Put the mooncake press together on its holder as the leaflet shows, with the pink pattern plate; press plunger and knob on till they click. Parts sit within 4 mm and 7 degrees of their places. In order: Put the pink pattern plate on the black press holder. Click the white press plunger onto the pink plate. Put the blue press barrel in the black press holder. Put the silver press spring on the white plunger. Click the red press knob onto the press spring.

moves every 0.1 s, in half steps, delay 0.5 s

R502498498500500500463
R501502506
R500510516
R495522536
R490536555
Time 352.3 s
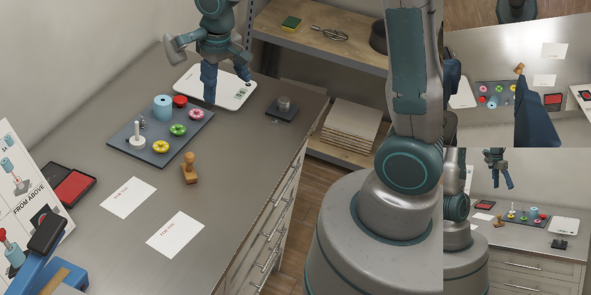C541 R503700520499600500424500435090e573585478

R486548575
R485556585
R485558587
R485560587
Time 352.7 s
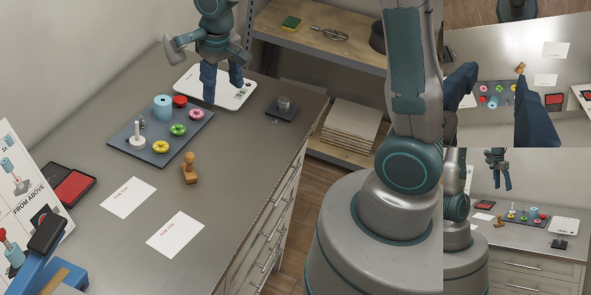C541 R502702523500600500424500435053e571586481

R485560587
R485560587
R485562587
R483562584
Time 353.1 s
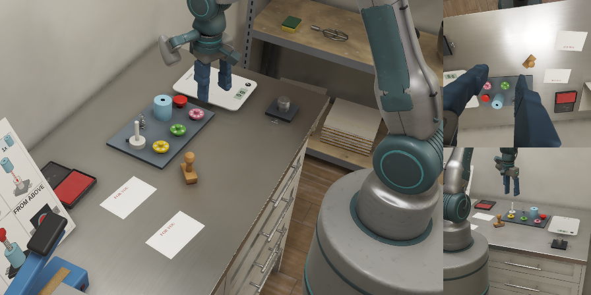C541 R499713540500600499424500435053e560594493

R483564582
R484566578502500500500
R488562567
R492556551
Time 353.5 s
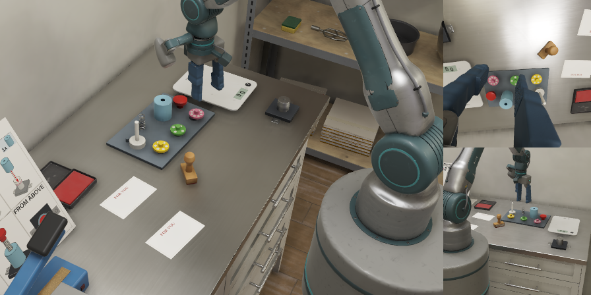C541 R495726558500600499424500435053e552605507

R495542532
R498530514
R499514504
hold
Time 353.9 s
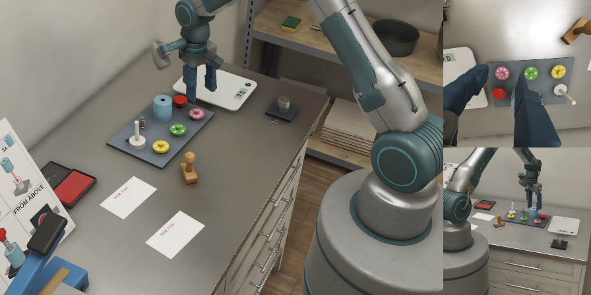C541 R491740574501600499424500435053e545620519

hold
hold
hold
hold
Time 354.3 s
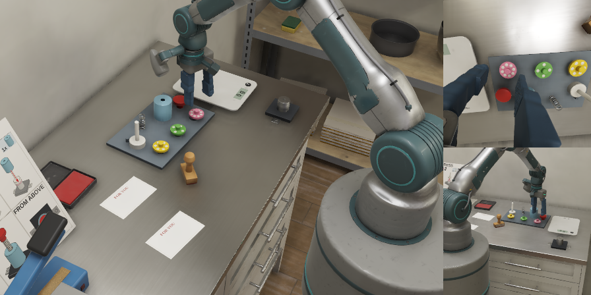C541 R491748579500600500424500435053e543626523

hold
hold
R503496496
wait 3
R502506498
R502518498
R502534498
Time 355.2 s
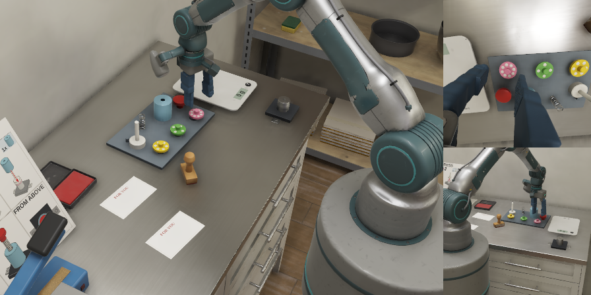C541 R491748579500600500424500435053e543625523

R500544498
R502546498
R502542498
R504528499
R504518499
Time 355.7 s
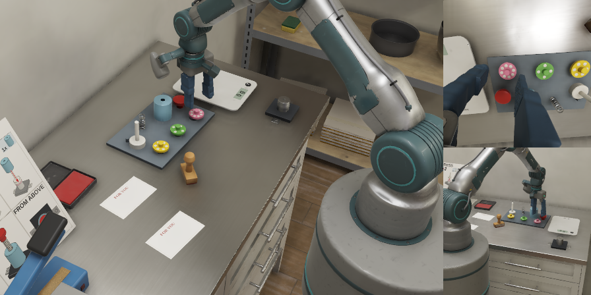C541 R491750578500600500424500435053e542628524

hold
R502500498
hold
hold
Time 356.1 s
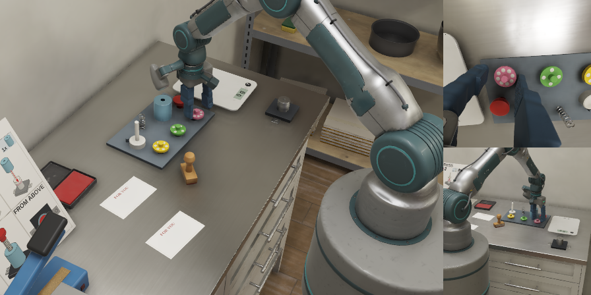C541 R491760579500600500424500435053e540633526

R500498498500500500481
hold
hold
hold
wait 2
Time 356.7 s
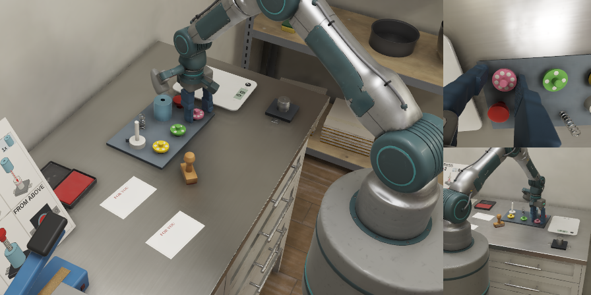C541 R491761579500600500424500435053e540633526

hold
R502496498500500500490
hold
hold
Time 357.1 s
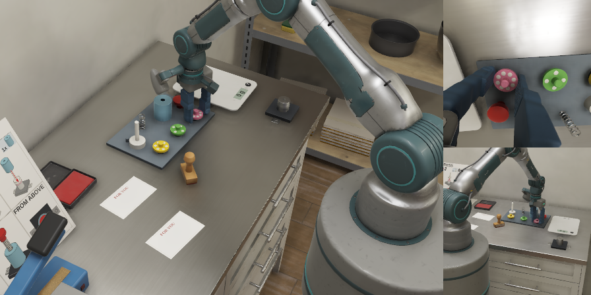C541 R491761578500600500424500435041e540633526

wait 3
R502486500
R506472501
R526458504
R549450510
R576452516
R592458520
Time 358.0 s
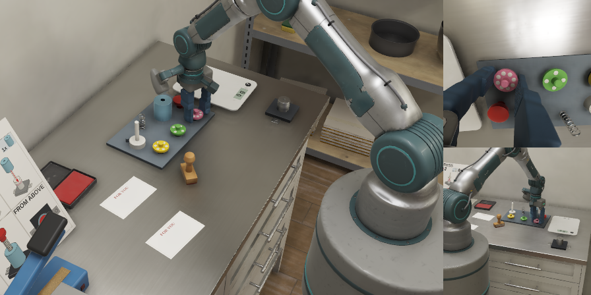C541 R491761578500600500424500435041e540633526

R600468521498500500500
R602472522
R604478522
R604482522
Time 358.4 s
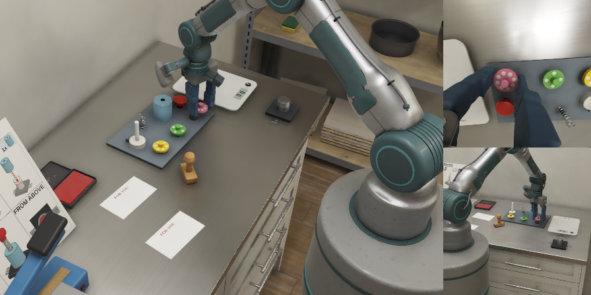C541 R497753580500600501424500435041e547625525

R604486522
R604488522
R602494522
R596500519
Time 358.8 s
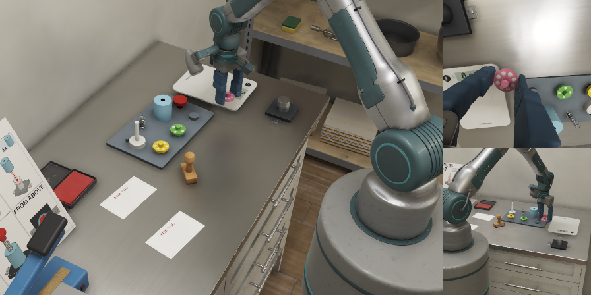C541 R518747585499600500424499435041e559617527

R578506516
R559512511
R534516505
R514516500
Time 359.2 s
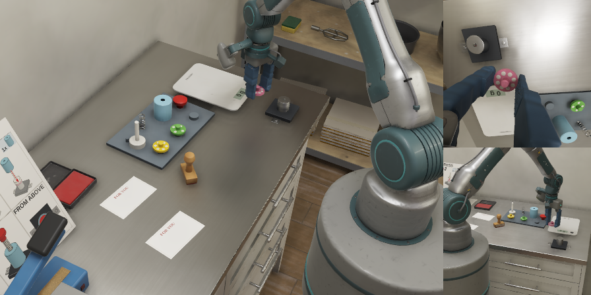C541 R539745590499600500424499435041e570613529

hold
hold
hold
R501498496
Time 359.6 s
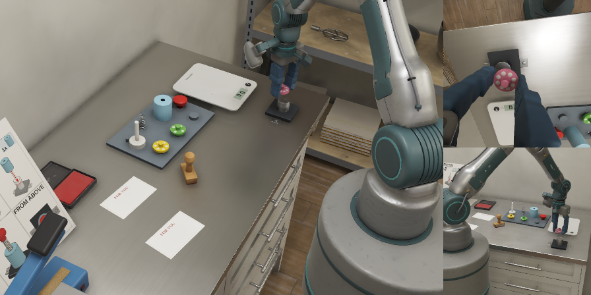C541 R554747594500600499424499435041e576613532

hold
R500498498
hold
hold
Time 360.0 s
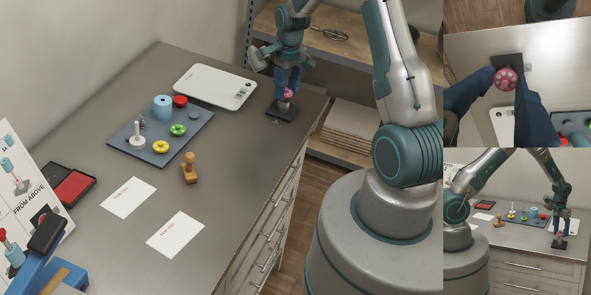C541 R555749594500600500424500435041e576614533

hold
hold
R499496496
hold
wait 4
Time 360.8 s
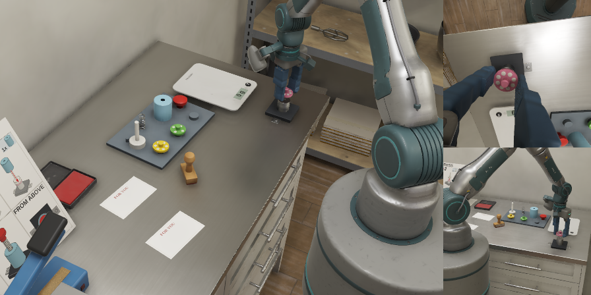C541 R555749594500600500424500435041e576614533

hold
R500506498
R500514500
R500520502
R500518500
R500516498
R501512496
R500506498
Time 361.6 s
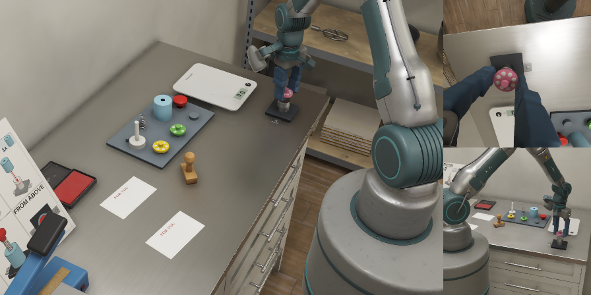C541 R555750594500600499424500435041e576615534

hold
hold
hold
R501498496500500500510
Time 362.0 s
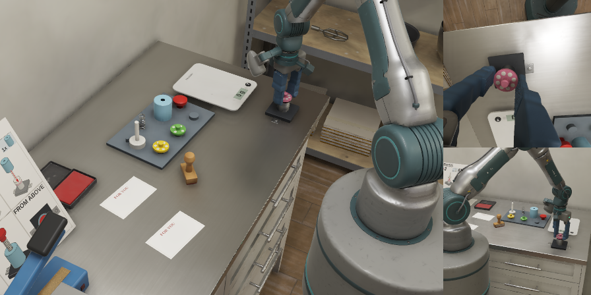C541 R555754595500600499424500435041e575617536

hold
hold
hold
hold
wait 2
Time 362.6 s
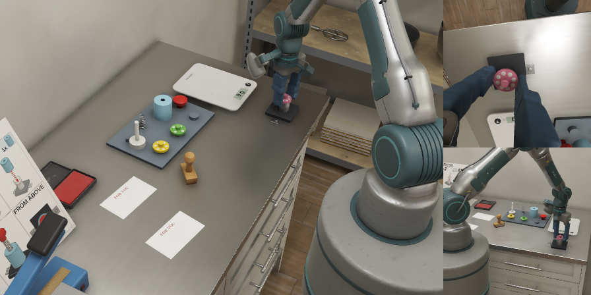C541 R555755595500600500424500435041e575618536

hold
R497488495
R493476493
R487456490
R480442487
R455438477
R429444465
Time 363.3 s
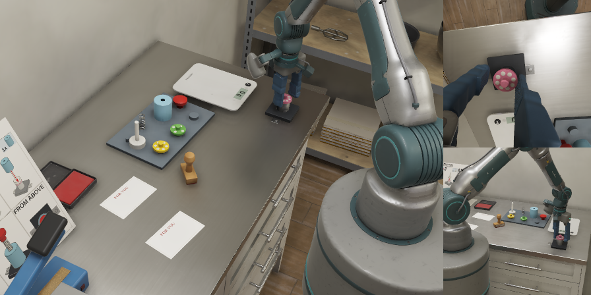C541 R555755594500600499424500435051e575617536

R410456456
R404464453500500500500
R402472455
R402476453
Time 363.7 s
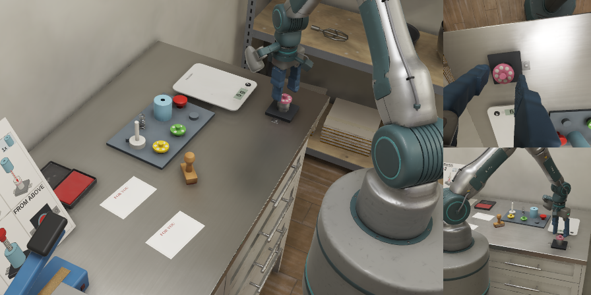C541 R552746593500600500424500435051e574611530

R400482452
R400484452
R400488450
R398488452
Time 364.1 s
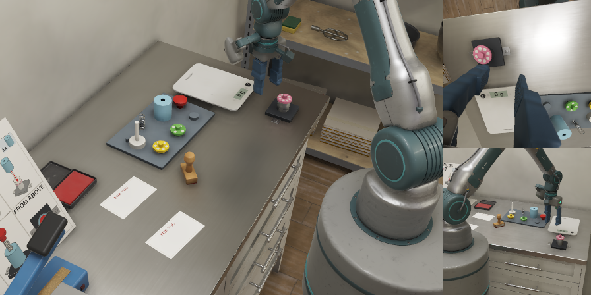C541 R533737584500600500424500435051e566608522

R398492452
R400494452
R402496451
R400496452
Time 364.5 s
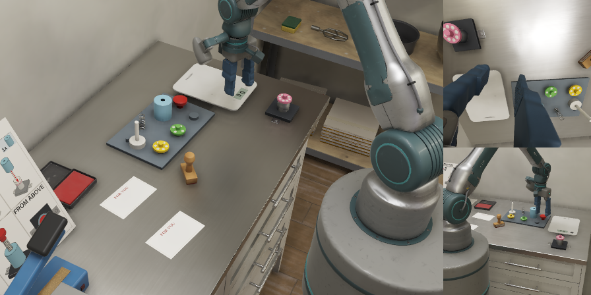C541 R513734575501600500424500435051e557609516

R400498452
R400502452
R404504455
R409508458
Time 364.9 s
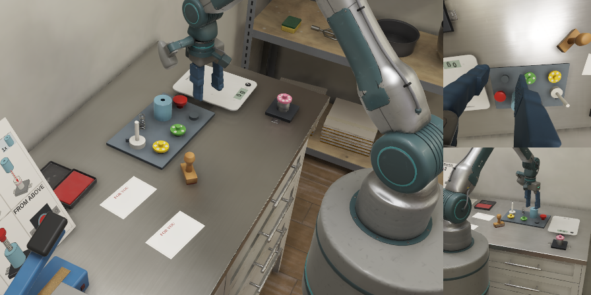C541 R492733565501600500424500435051e546613511

R427512464
R443514473
R470514485
R487514492
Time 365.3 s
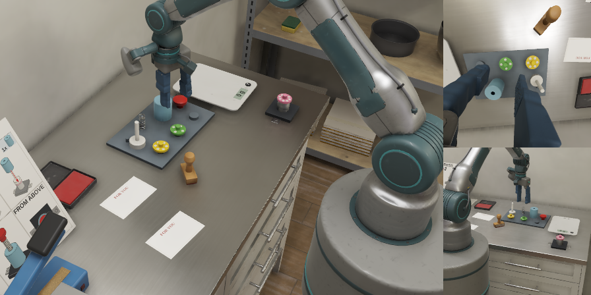C541 R471733555501600500424500435051e535620507

R500508498
hold
hold
hold
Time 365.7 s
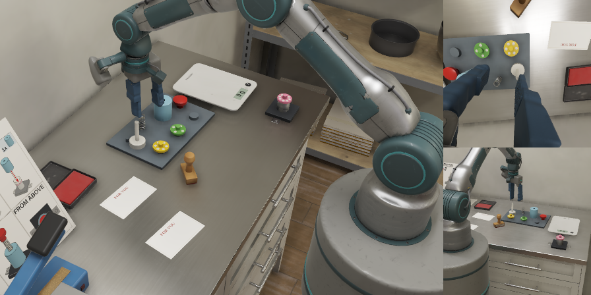C541 R456736548501600500424500435051e528627505

hold
hold
hold
R506498501
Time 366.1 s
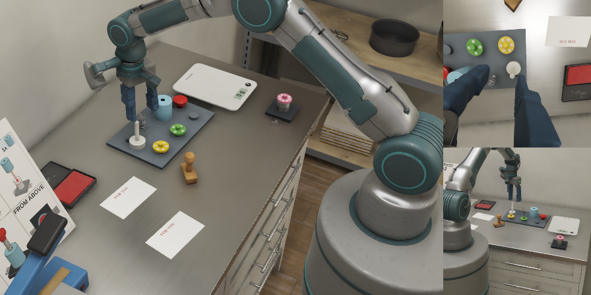C541 R455738548500600500424500435051e527628505

hold
R506496501
R504496501
hold
R504498501502500500472
R502504500
R500514498500500500500
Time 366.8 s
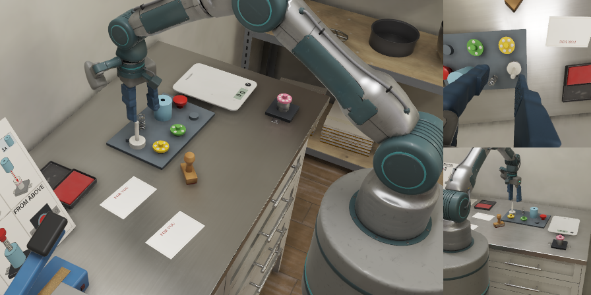C541 R455738548500600500424500435051e527628505

R500534500
R502550500
R504552501
R504546501
R504534501
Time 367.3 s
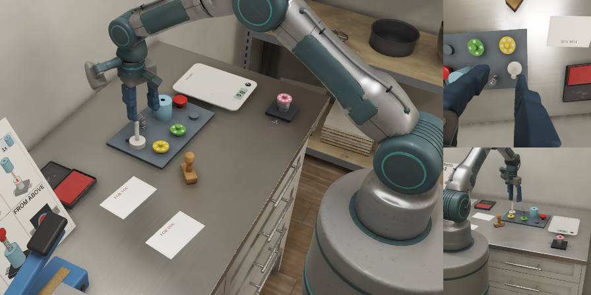C541 R455739548500600500424500435041e527628505

R504522501
R504508501
hold
hold
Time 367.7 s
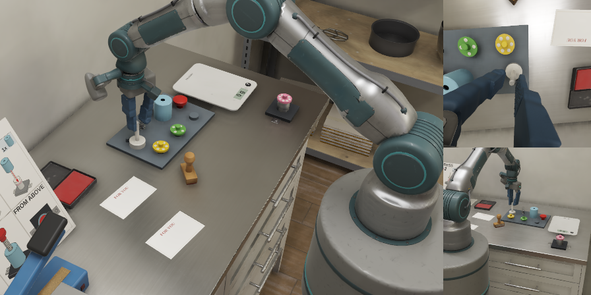C541 R455749548500600500424500435023e524634507

hold
R502498498500500500477
hold
hold
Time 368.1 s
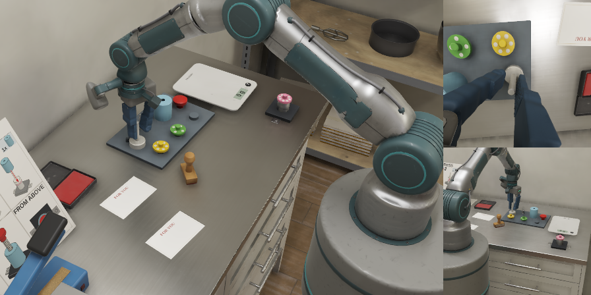C541 R455754549500600500424500435023e524636508

hold
hold
hold
R504484501
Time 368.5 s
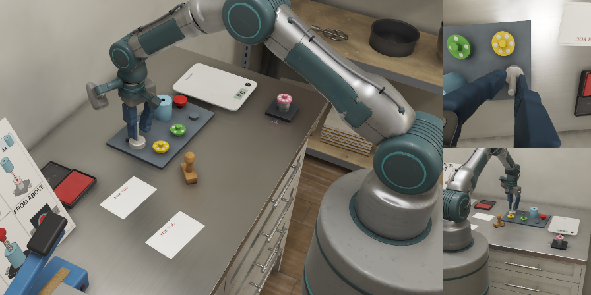C541 R455754548500600500424500435009e523636508

R510472503
R529460510
R552458520
R574458534
R591464540
